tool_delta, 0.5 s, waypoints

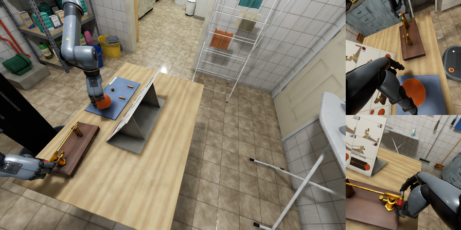R -405 620 195, 8 94 34, 95 3 -31, 24, tips 16 17 124, 26 70 125, 6 44 75, -13 40 67. L -328 592 552, -10 93 36, -25 -37 89, 70, tips 17 13 122, 29 -103 124, 6 -44 75, -13 -40 66. Base. Camera 1510, 10 78 62, 99 -13 0

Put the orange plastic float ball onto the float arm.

R500501500500500500481t504537489i498470488m500500495r500500495 L500500500500500500501t500500500i500498500m500500500r500500499 B500500500
